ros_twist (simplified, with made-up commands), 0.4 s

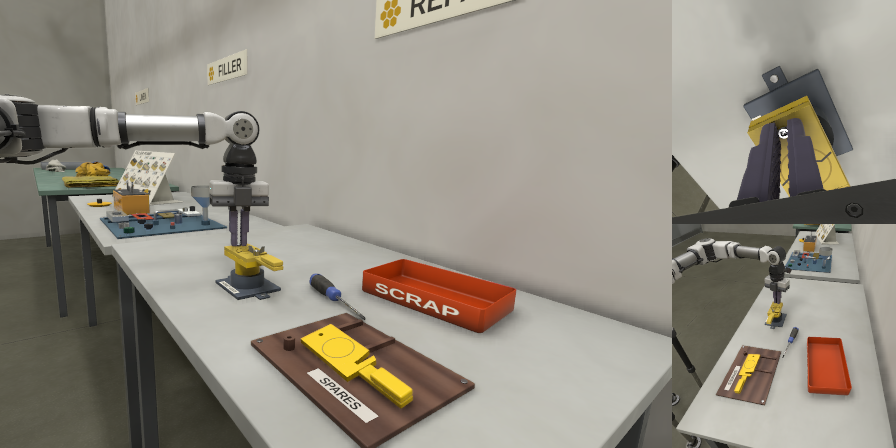R 716 203 90, -2 1 -100, 90 -44 -2, 8. Base. Camera 237 -450 285, 76 62 -19, 64 -77 4

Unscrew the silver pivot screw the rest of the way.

twist: {linear: {x: -0.002, y: 0.000, z: 0.000}, angular: {x: 0.01, y: 0.00, z: 2.08}}
gripper: {position: 0.000}
cmd_vel: {linear: {x: 0.000, y: 0.000}, angular: {z: 0.000}}
